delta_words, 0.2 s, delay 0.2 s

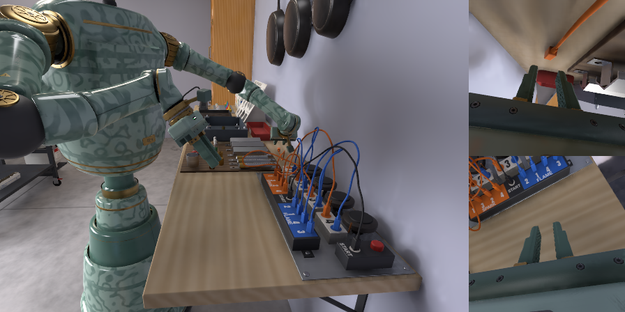R -43 222 578, 60 79 -9, -16 1 -99, 21. L 221 349 1158, 1 62 78, -100 0 1, 30. Base. Camera 1214, 1 34 94, 100 -3 0

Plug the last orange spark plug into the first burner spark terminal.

R right 0 close 1 L right 2 down 7 cw 1 B500500500
